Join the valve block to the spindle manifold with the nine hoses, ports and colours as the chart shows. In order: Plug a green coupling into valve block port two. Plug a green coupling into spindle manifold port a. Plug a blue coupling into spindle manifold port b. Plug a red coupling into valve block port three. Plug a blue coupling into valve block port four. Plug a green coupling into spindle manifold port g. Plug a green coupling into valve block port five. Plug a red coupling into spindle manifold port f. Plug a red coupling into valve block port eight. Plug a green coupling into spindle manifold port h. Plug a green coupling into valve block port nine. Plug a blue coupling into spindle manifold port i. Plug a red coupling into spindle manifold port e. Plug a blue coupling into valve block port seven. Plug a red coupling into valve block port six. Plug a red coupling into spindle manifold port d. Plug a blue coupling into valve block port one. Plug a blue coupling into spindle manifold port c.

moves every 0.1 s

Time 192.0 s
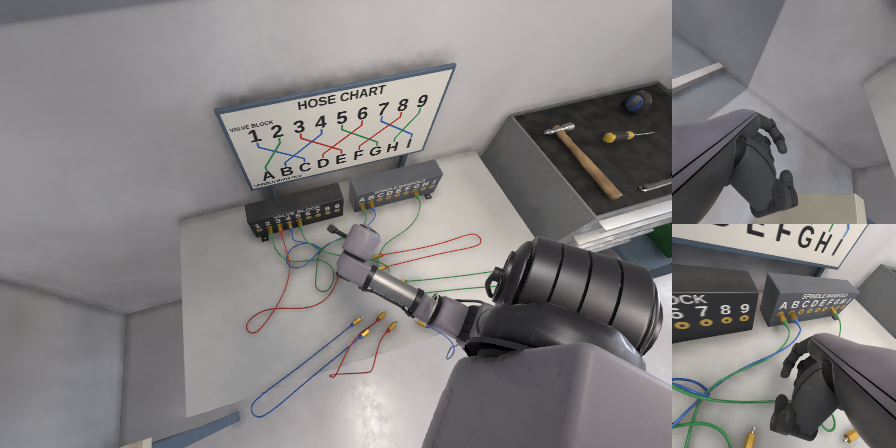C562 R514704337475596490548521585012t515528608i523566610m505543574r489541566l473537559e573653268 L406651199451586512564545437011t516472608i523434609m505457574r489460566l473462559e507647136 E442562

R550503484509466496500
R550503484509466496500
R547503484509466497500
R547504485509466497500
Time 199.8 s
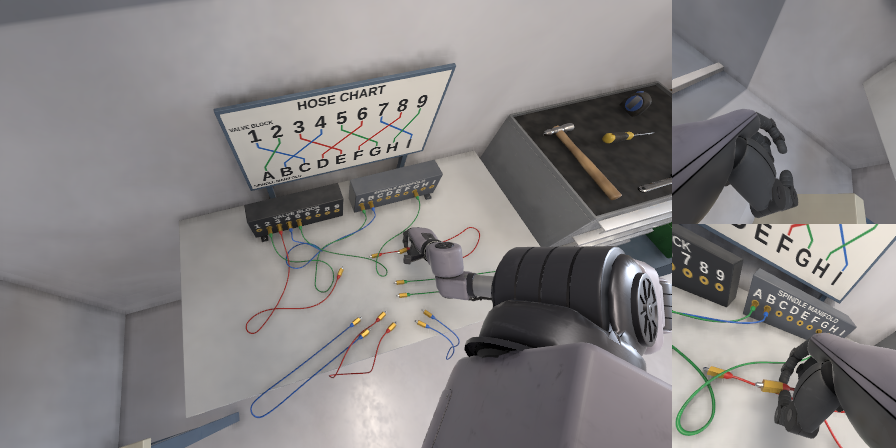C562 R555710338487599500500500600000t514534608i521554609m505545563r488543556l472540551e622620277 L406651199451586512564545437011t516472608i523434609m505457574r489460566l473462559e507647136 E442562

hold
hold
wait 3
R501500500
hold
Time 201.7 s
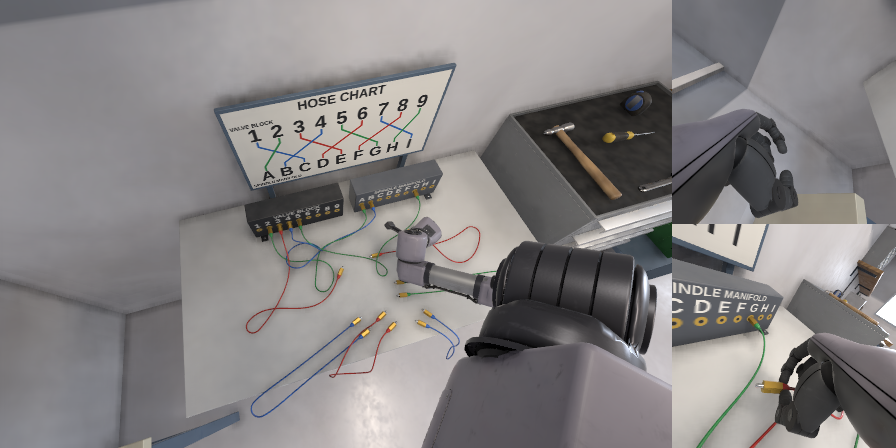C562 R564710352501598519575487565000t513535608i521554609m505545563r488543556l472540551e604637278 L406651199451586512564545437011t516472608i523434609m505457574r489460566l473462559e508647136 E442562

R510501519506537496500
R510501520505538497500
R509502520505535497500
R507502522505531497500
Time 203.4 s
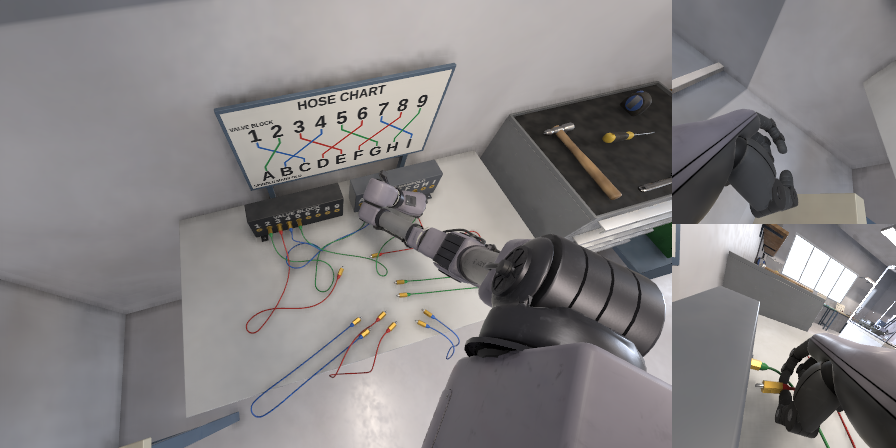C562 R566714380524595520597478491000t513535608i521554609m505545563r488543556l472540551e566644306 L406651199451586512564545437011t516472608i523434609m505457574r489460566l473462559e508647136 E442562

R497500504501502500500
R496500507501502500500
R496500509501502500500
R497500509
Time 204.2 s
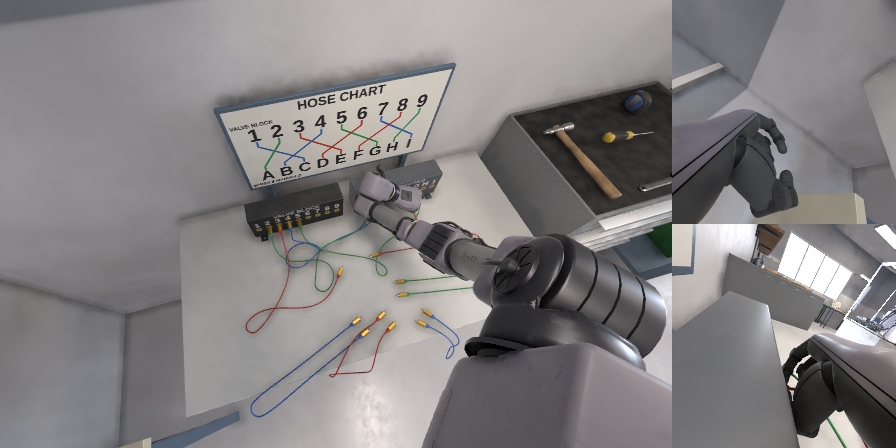C563 R566715384525595521597478487000t513535608i521554610m505545563r488543556l472540551e560643309 L407651198451586512563544437011t516472608i523434609m505457574r489460566l473462559e509647135 E442562

R496498508
R496498507
hold
hold
R496497507t506518491i499482486
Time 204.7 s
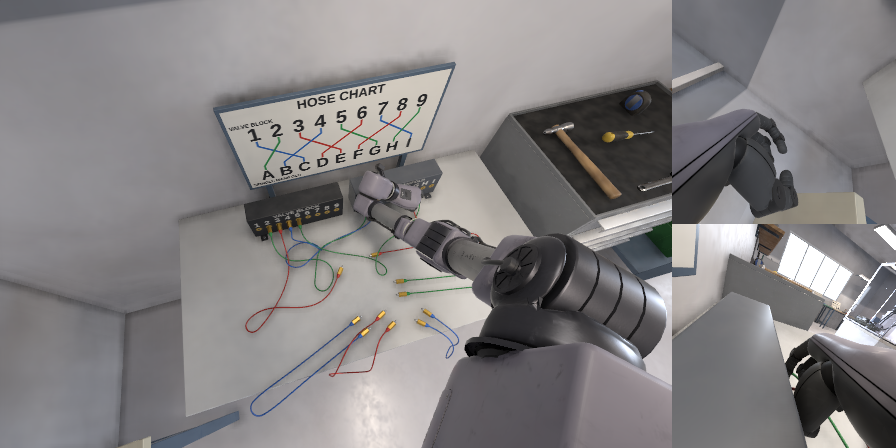C563 R566715385525595521596478486000t513536607i521554610m505545563r488543556l472540551e558642310 L407651198451587512563544437011t516472608i523434609m505457574r489460566l473462559e509647135 E442562

R496497509t506519490i498481485
R494496512
R493496514
R491495516
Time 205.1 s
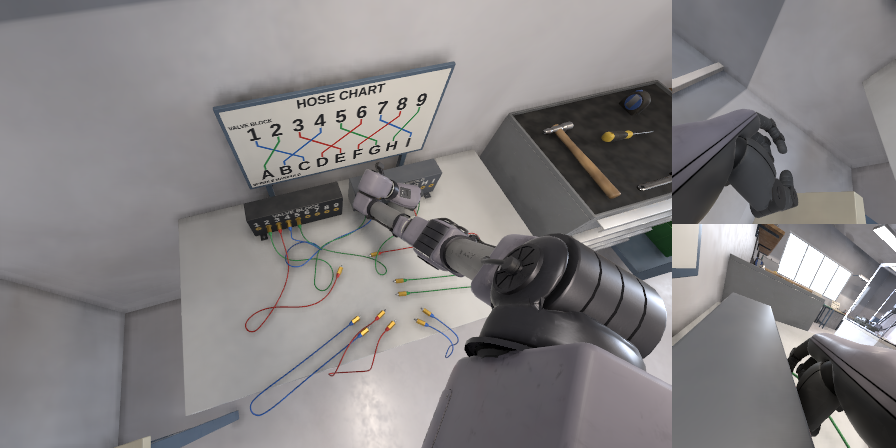C563 R566714386525595521596478486000t512538607i522555610m505545563r488543556l472540551e556642311 L408651198451587512563544437011t516472608i523434609m505457574r489460566l473462559e509647135 E442562

R491495516
R492495516
R492495517
hold
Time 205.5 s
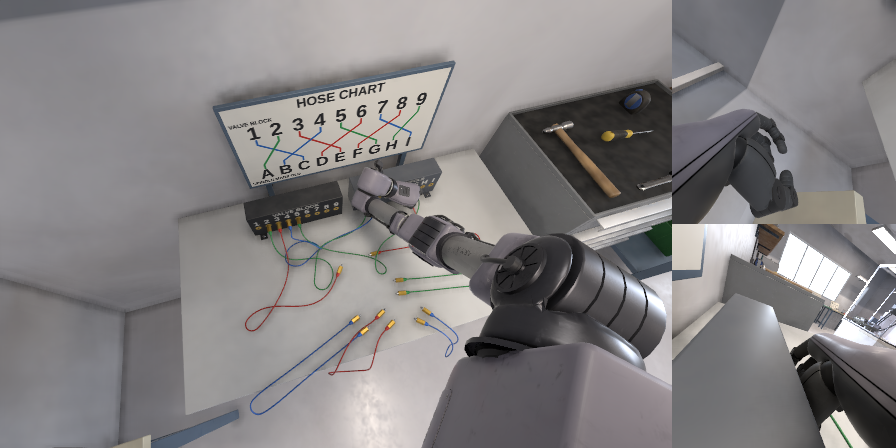C563 R564714386526595520596477486000t511539607i522555609m505545563r488543556l472540551e552640312 L406650196451587512564544437011t516472608i523434609m505457574r489460566l473462559e508647134 E442562

hold
hold
R493496512
hold
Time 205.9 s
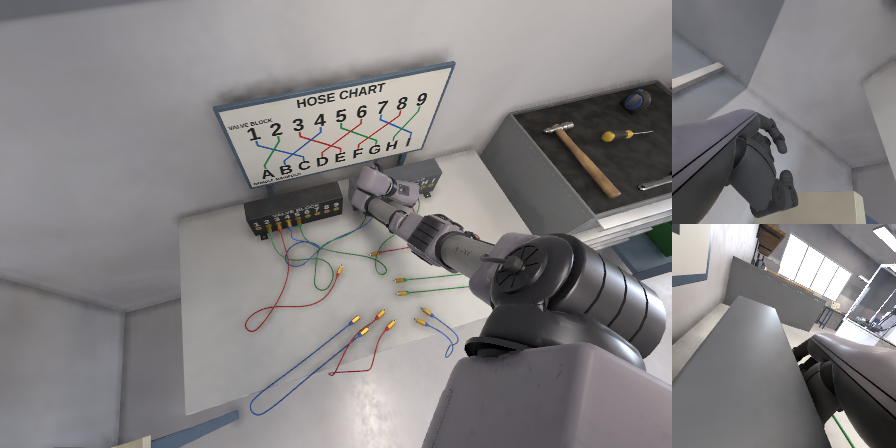C563 R563714387525595520596477486000t507539606i522555609m505545563r488543556l472540551e552640312 L406651196451587512564544437011t516472608i523434609m505457574r489460566l473462559e508647134 E442562

R494496510
R495497507
R497499503
R499501498
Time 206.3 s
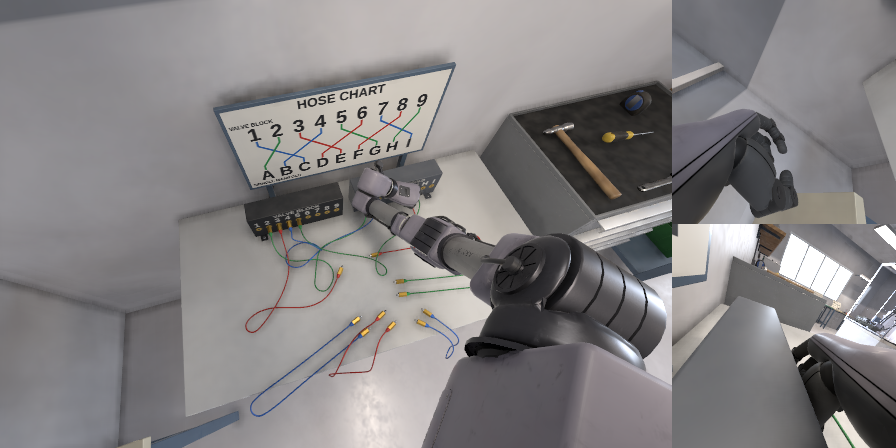C563 R565714387525594521597478487000t508539606i522555610m505545563r488543556l472540551e555641312 L407651198451587512563544437011t516472608i523434609m505457574r489460566l473462559e509647135 E442562

R501502495
R501502495
R501502495
Rt508517490
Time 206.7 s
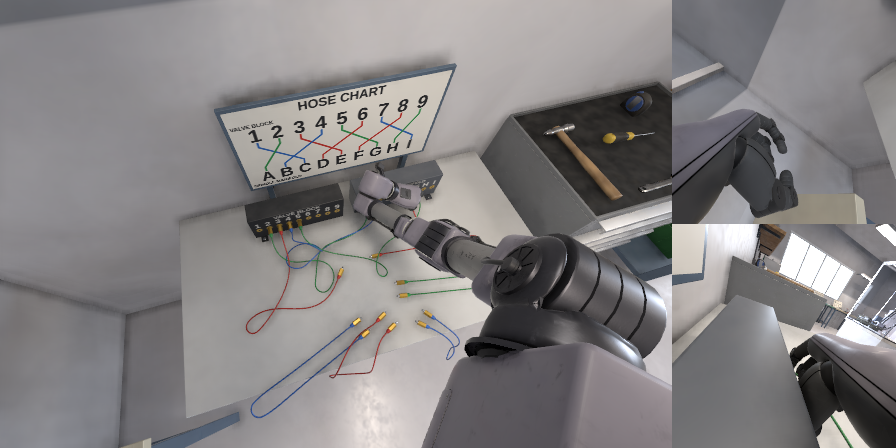C562 R563714388524595522597478487000t510538607i522555610m505545563r488543556l472540551e556642311 L406651199451586512564545437011t516472608i523434609m505457574r489460566l473462559e508647136 E442562

hold
hold
hold
R501502496
R501503495
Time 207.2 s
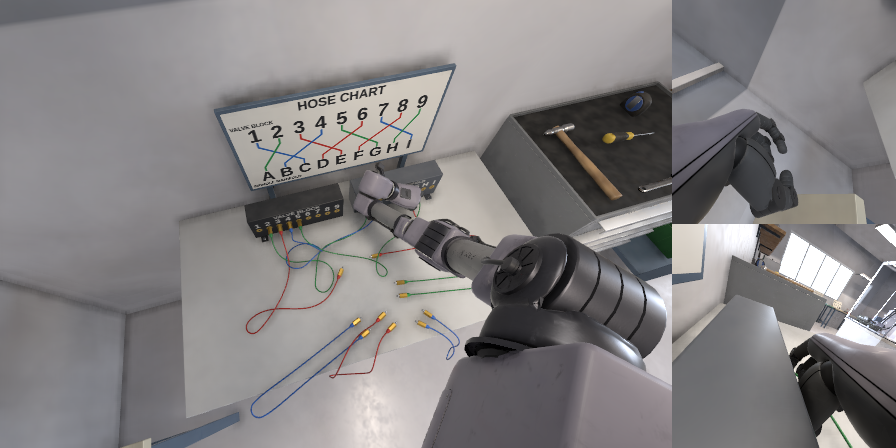C562 R563714388524595522597478487000t510537607i522554609m505545563r488543556l472540551e556642311 L406651199451586512564545437011t516472608i523434609m505457574r489460566l473462559e508647136 E442562

hold
Rt506518489i498481487
hold
hold
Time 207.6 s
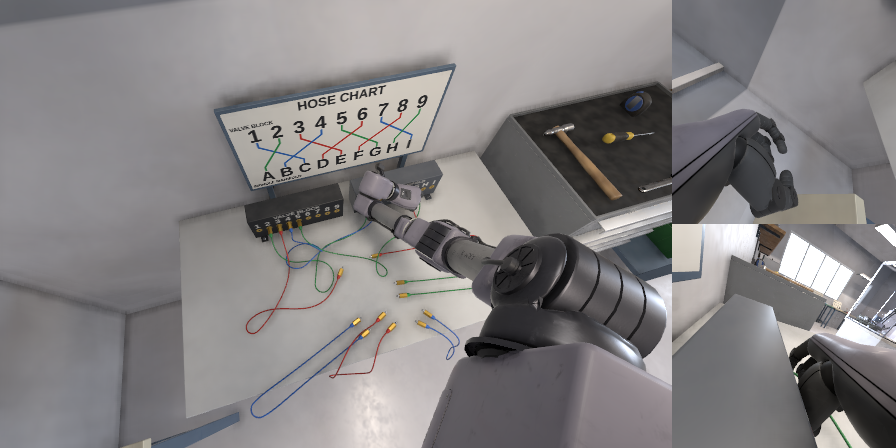C562 R563714387524595522597478487000t511537607i521554610m505545563r488543556l472540551e556642311 L406651199451586512564545437011t516472608i523434609m505457574r489460566l473462559e508647136 E442562

R500502498t503510495i499490494
R499501499t501500500i500499500
Rt500499500i500501500
hold
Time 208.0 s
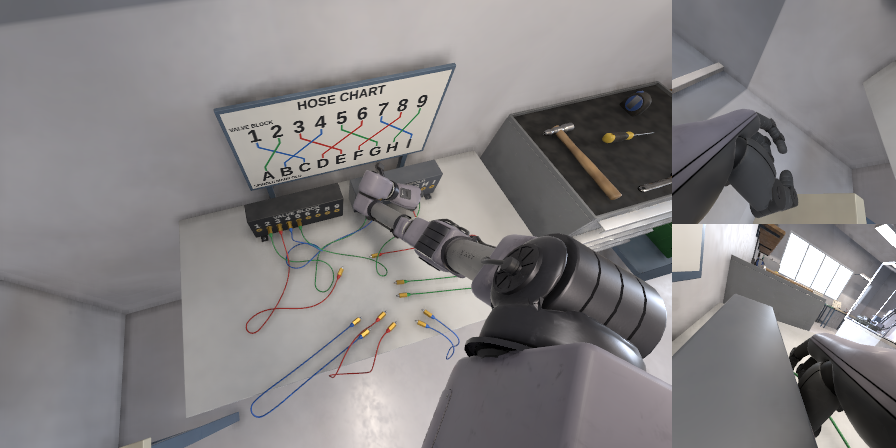C562 R563714387524595521597478487000t511536608i522555610m505545563r488543556l472540551e555642312 L406651199451586512564545437011t516472608i523434609m505457574r489460566l473462559e508647136 E442562

Rt500499499i500501499
Rt500499500
Rt500495500i500505499m500500501
Rt503494501i501506500m500499505r500498505l500499504
R500499500t504496501m500498507r500499505l501498505
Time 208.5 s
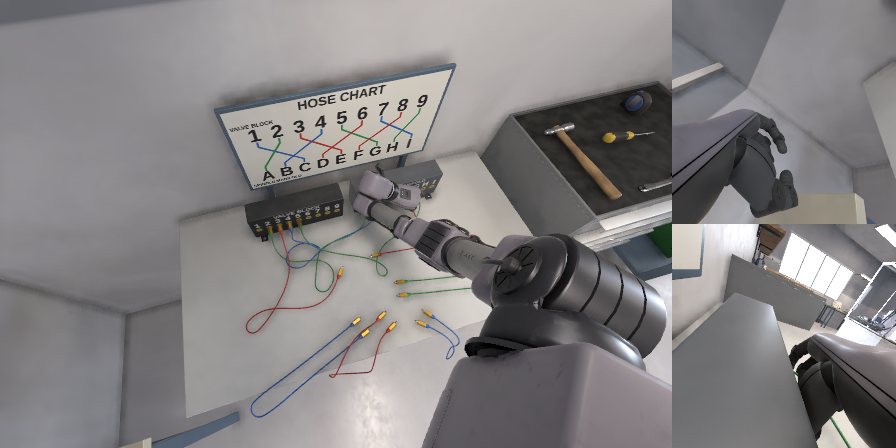C562 R563715387524595521597478487007t512531608i522561609m505544566r488541558l472539553e555642311 L406651199451586512564545437011t516472608i523434609m505457574r489460566l473462559e508647136 E442562

R500496499t503499501i500502500m500499507r500499505l501498506
R500491496t502501500m500500506r500499506l500499504
R500486492t501501500i500499500l500500503
R500482486499499500500t501497500i500503500r500499504l500500502
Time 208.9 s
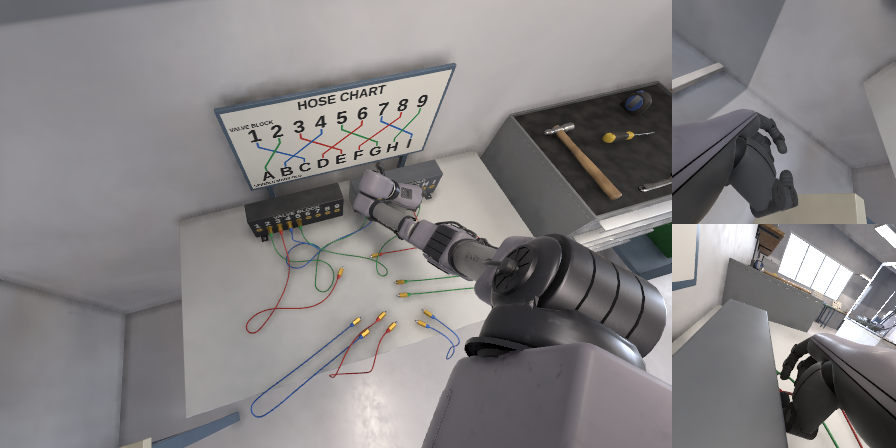C562 R563710385524595521597478487007t515531608i522562609m505543573r489540565l473538558e560643310 L406651199451586512564545437011t516472608i523434609m505457574r489460566l473462559e508647136 E442562

R501480481499496500500m500500501
R499481476498490500500m500500501
R497485473497482500500
R493492471496474501500t500499500
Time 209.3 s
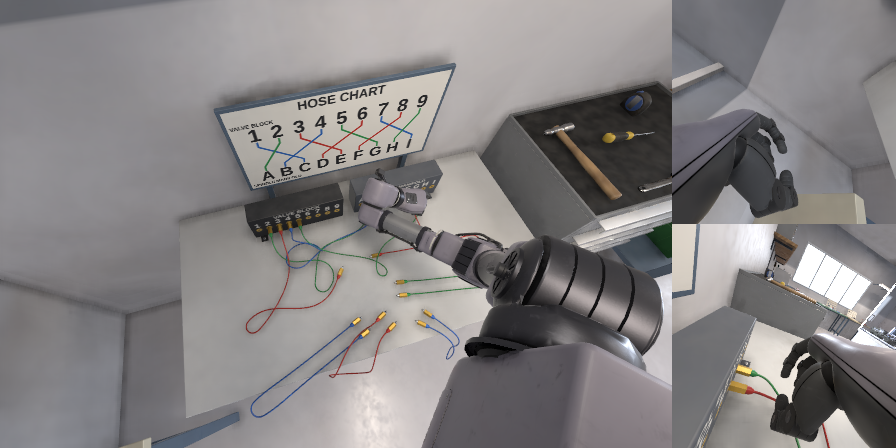C562 R562704377521595522598478501011t515528608i523565609m505543574r489540566l473538559e575644303 L406651199451586512564545437011t516472608i523434609m505457574r489460566l473462559e507647136 E442562

R490498470495466501500
R487502472494463501500
R485503472494461502500
R485503473494461502500
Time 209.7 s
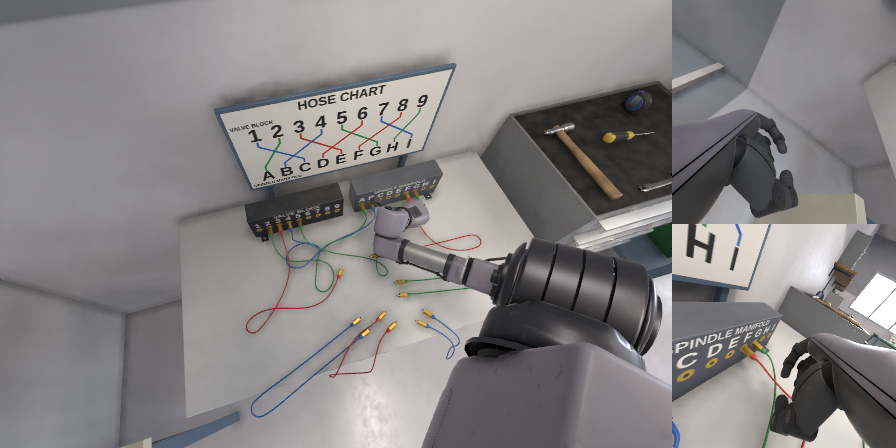C562 R556703363506597522581482556012t515527608i523565609m505543574r489540566l473538559e591643289 L406651199451586512564545437011t516472608i523434609m505457574r489460566l473462559e508647136 E442562

R487504475495464502500
R486504475495463502500
R486503475494462502500
R486503474494461502500
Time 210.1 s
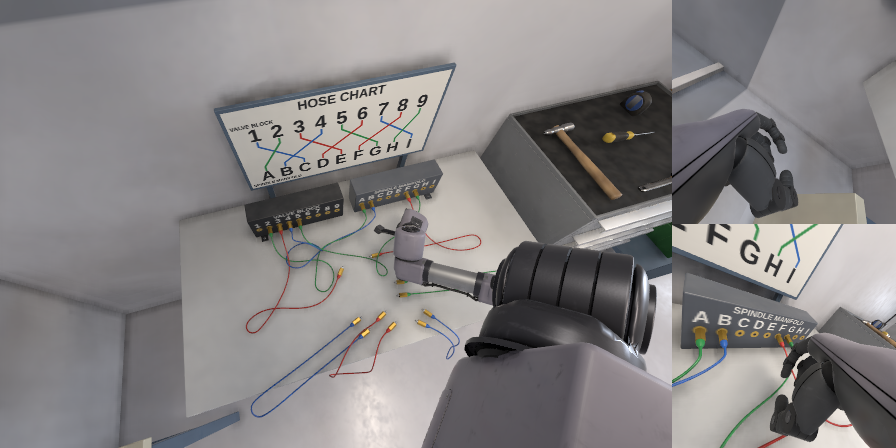C563 R552705351496599514542489590012t515527608i523565609m505543574r489540566l473538559e607637277 L407651198451586512563545437011t516472608i523434609m505457574r489460566l473462559e509647135 E442562

R485503474494461503500
R485504475494462503500
R485505477494464502500
R487507482495469502500
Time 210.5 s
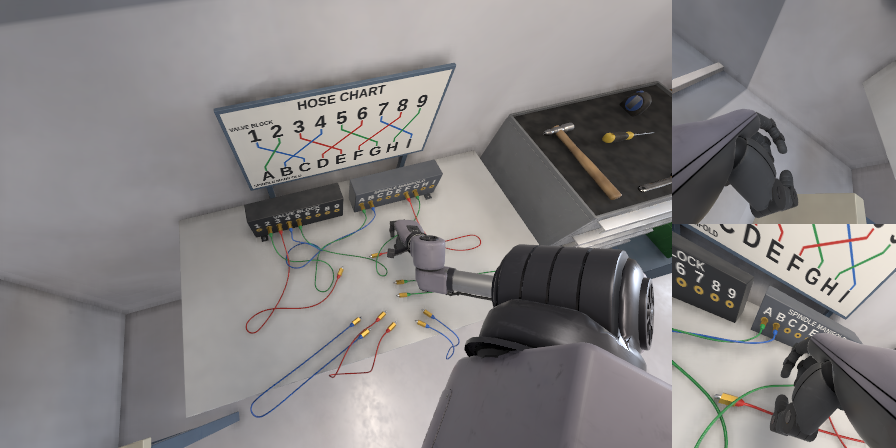C562 R545706343490599503497496600012t515527608i523565609m505543574r489540566l473538559e615628277 L406651199451586512564545437011t516472608i523434609m505457574r489460566l473462559e507647136 E442562

R490510489497478502500
R494512496498486501500
R496514502498493501500
R498513505
